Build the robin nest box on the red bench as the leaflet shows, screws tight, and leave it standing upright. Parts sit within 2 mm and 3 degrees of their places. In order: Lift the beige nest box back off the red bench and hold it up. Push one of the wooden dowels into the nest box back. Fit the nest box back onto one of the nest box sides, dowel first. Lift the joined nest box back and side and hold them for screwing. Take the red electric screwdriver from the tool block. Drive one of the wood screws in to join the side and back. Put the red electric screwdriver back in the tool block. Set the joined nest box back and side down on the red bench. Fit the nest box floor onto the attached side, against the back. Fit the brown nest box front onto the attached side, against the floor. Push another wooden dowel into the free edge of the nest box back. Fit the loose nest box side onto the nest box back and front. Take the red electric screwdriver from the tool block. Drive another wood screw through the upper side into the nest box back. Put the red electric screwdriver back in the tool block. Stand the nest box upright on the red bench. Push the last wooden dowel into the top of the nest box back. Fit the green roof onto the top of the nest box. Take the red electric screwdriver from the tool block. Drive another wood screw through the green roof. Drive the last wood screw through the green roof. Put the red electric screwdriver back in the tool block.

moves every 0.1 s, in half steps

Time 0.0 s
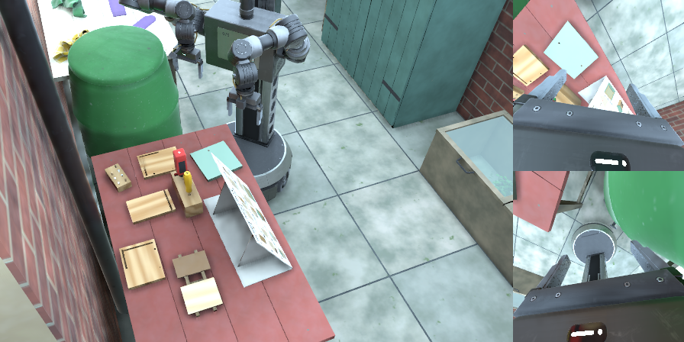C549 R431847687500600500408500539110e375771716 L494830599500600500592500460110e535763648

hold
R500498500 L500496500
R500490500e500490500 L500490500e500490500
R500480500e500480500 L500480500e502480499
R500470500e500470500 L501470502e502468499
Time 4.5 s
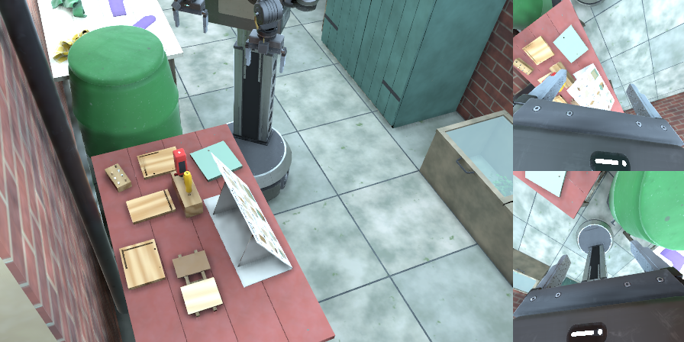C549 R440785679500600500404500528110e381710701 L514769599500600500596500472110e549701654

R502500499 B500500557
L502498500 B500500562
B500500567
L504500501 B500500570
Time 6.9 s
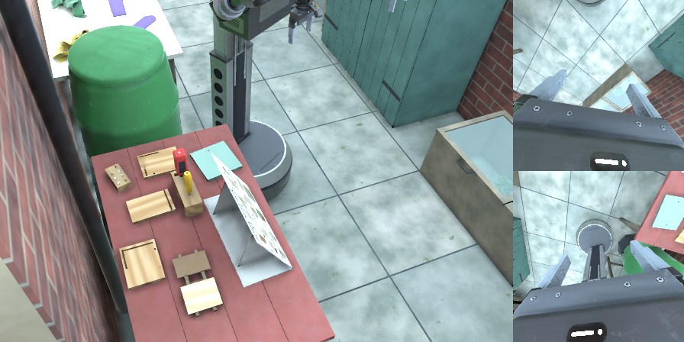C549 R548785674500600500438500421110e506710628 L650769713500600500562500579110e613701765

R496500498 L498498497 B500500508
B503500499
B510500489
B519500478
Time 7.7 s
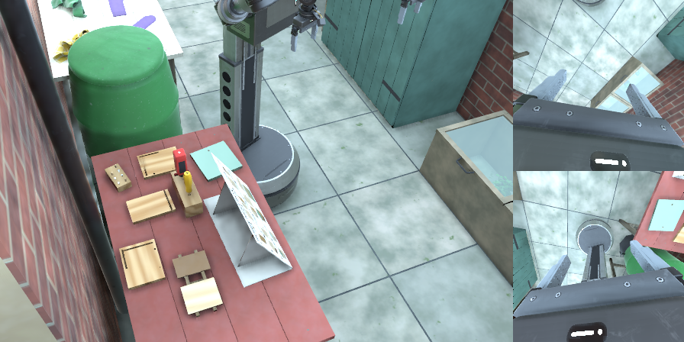C549 R551785657500600500429500429110e504710616 L657768683500600500571500571110e626702740

R497500497 B557497437
R496500496 B561496435
L497500497 B565496429
B566495427
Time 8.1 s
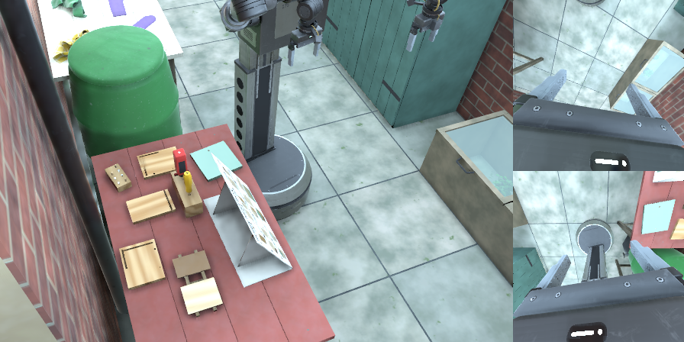C549 R548785631500600500416500445110e494710600 L657768635500600500584500555110e639702696

B566495428
B564496431
L495496502 B561496435
B559496435
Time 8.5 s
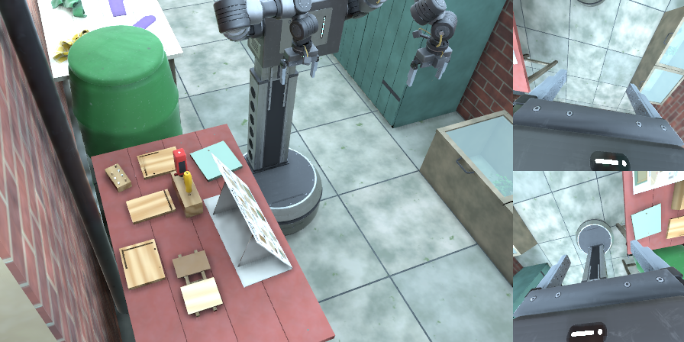C549 R541785603500600500406500465110e480710585 L648769582500600500594500535110e643702647

B552497443
B546497451
L501498504 B538498459
B529499469
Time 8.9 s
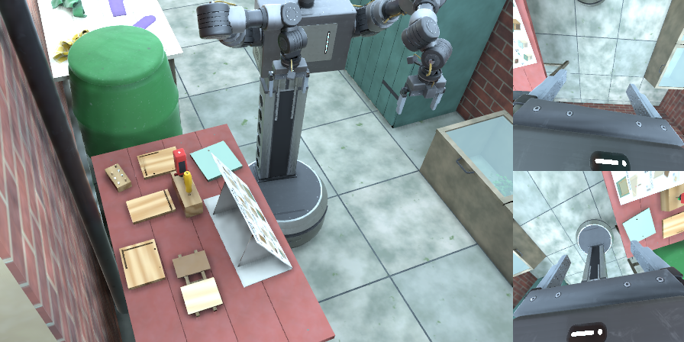C549 R531785584500600500402500480110e469710576 L633769547500600501598500520110e639702612

B520499479
R502496509 B511499488
L504496511
R503498507 B500499498
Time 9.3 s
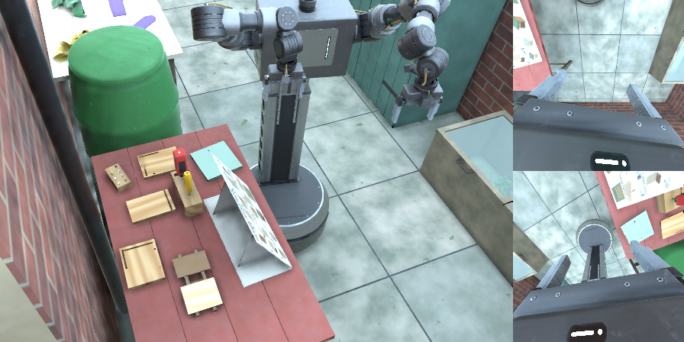C549 R528785579500600500401500484110e466710574 L629769538500600500599500516110e637702603

B501499497
B503499495
B504499494
B504499494
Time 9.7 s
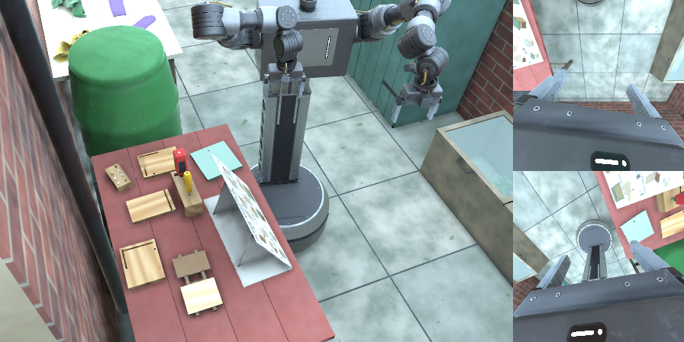C549 R527785579500600500401500485110e465710574 L628768537500600500599500515110e637701601

B505499495
B506499494
B507499493
B507499493
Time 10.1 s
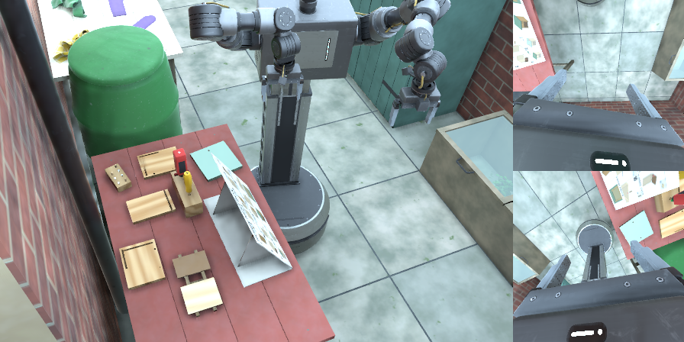C549 R526785577500600500401500487110e463710573 L626768533500600500599500513110e636702596

B508499493
B509499491
B509499491
B510499491
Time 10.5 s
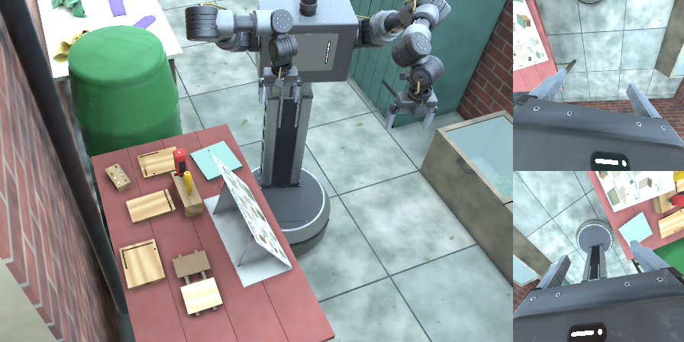C549 R523785574500600500401500490110e461710572 L622769527500600500600500510110e634702590

B510499490
B510499490
B510499490
B511499489
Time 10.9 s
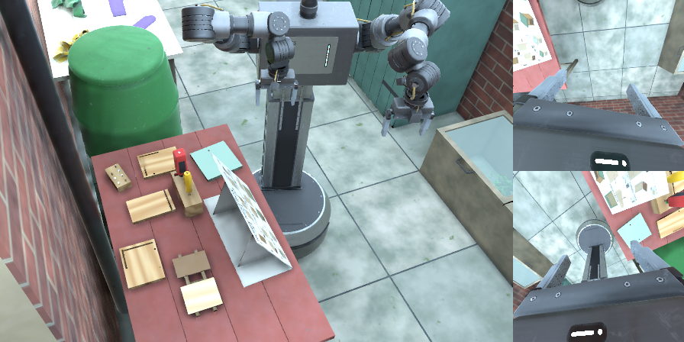C549 R521785570500600500400500493110e458710570 L617768520500600500600500506110e632702583

B511499489
B511499490
B510499491
B510499490
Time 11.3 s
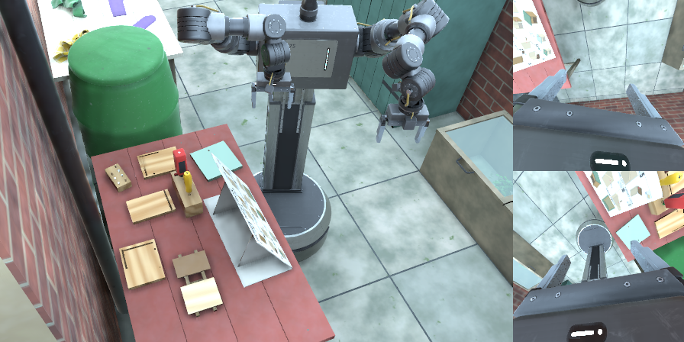C549 R517785566500600500400500497110e455710569 L612769512500600500600500503110e629702575

B510499491
B509499491
B509499491
B509499491
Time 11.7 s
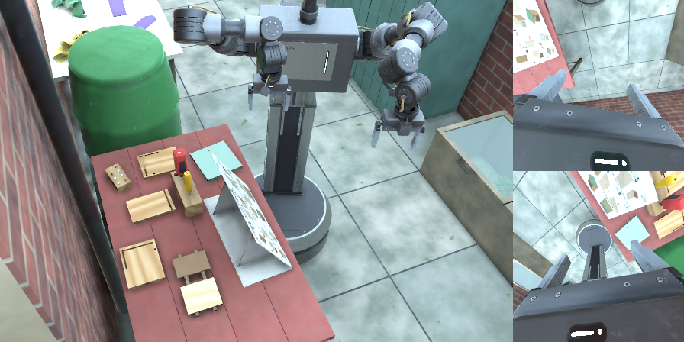C549 R514785563500600500400500500110e452710568 L608769506500600500600500500110e626702568

B508499492
B507499494
B507499493
B506499494
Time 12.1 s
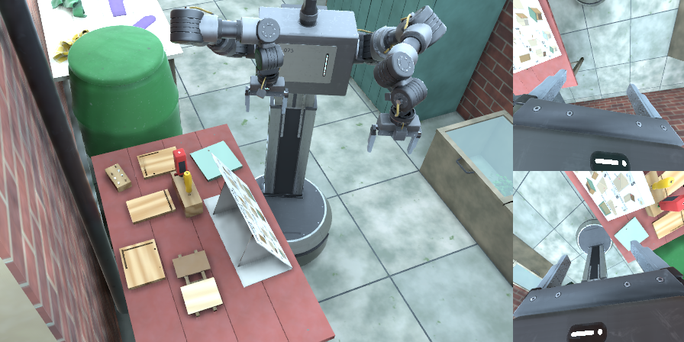C549 R512785561500600500400500503110e450710567 L604769502500600500600500497110e624702563

B505499495
B504499495
B503499495
B503499496
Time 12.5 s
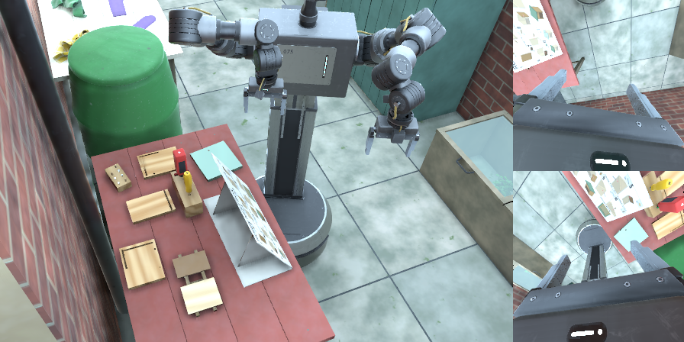C549 R511785559500600500400500504110e449710566 L602769499500600500600500496110e623702560

B502499497
hold
hold
hold
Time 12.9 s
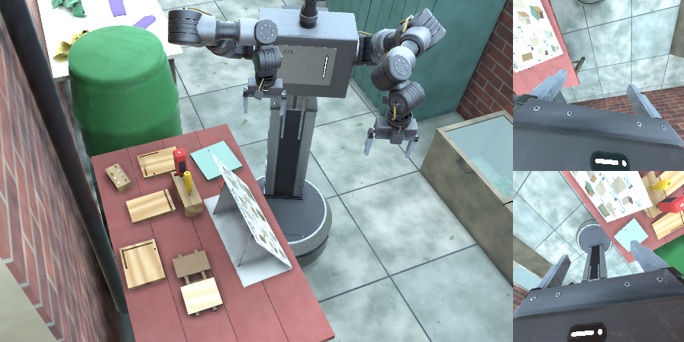C549 R511785559500600500400500504110e449710566 L602769499500600500600500496110e623702560

B500500500
hold
hold
hold
hold
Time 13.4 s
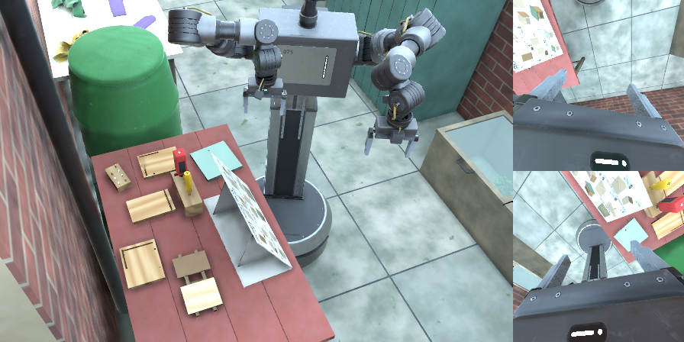C549 R511785559500600500400500504110e449710566 L602769499500600500600500496110e623702560

hold
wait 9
B500500501
B500500504
B500500507
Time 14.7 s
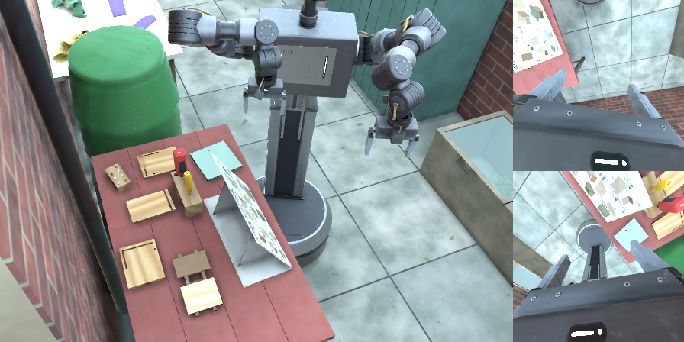C549 R511785559500600500400500504110e449710565 L602768499500600500600500496110e623702560

B500500506
hold
hold
hold
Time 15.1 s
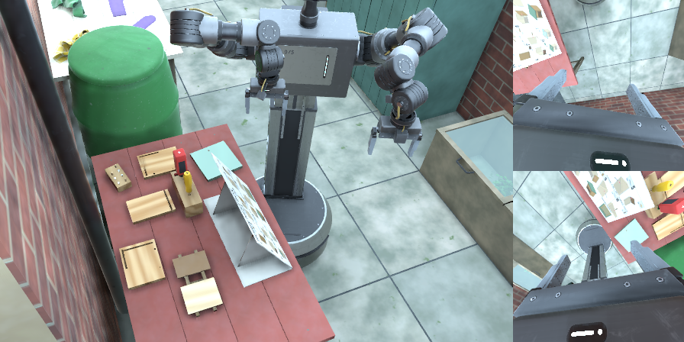C549 R512785558500600500400500503110e450710564 L604769500500600500600500497110e624702561

hold
hold
hold
hold
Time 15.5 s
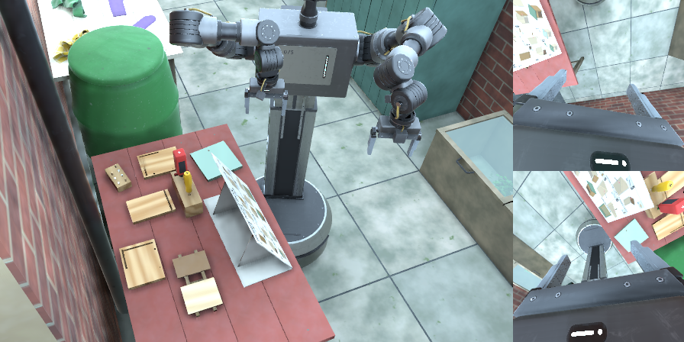C549 R512785558500600500400500503110e450710564 L604768499500600500600500497110e624702561

hold
hold
hold
hold
hold
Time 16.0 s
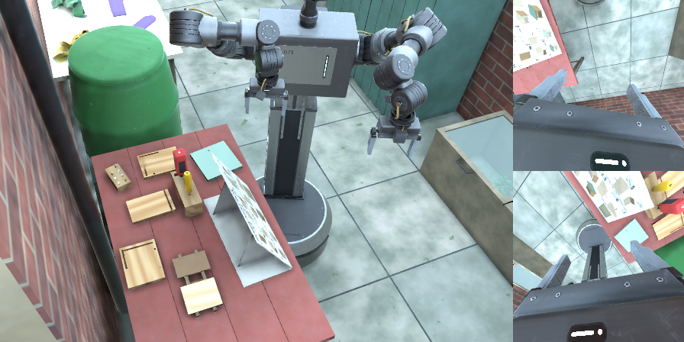C549 R512785558500600500400500503110e450710564 L604768499500600500600500497110e624702561

hold
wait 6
B493500500
B478500500
B464500498
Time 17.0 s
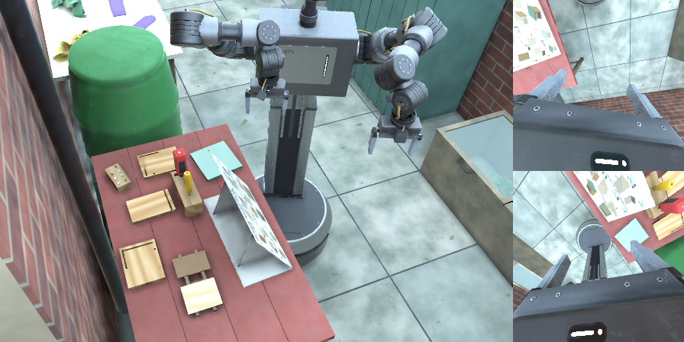C549 R513786560500600501400500502110e451710568 L605770502500600501600500498110e625702566

B458500495
B461501495
B472501495
B487501499
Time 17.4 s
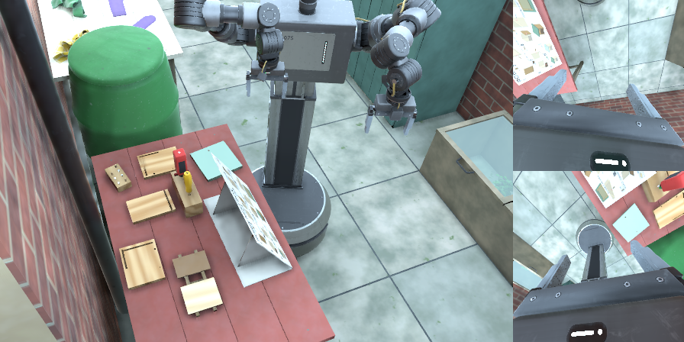C549 R513784582500600499400500503110e450709585 L604767523500600499600500497110e624701581

B498501509
B502501525
L506506492 B501501541
L510494512 B500501553
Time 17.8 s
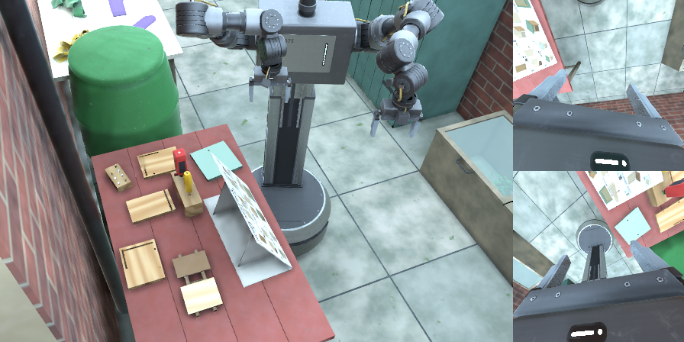C549 R517786574500600501400500497110e456710579 L612770521500600501600500503110e629702586

R509492519 L509490520 B500501562
L505494513 B500501569
B500501572
B500501571
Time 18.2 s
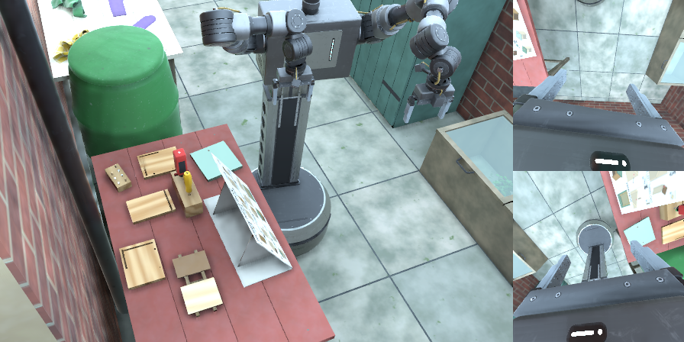C549 R538785573500600500403500477110e476709562 L642768540500600500597500523110e645701604

B500501569
B500501563
B500501553
B500501539
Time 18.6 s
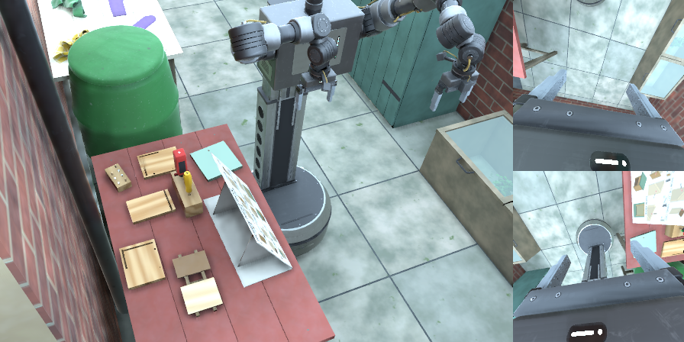C549 R556785572500600500409500459110e497710550 L665769560500600500591500541110e655701623

B500501526
R494502495 L493500492 B500501511
R492502494 L493500492 B502501497
B507500486
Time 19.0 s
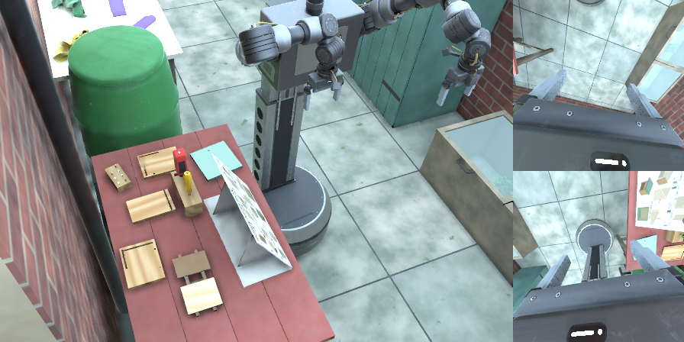C549 R560785572500600500411500454110e503710547 L669769564500600500589500545110e657701628

L498500499 B514500475
L500502496 B520500464
B525499454
B530499444
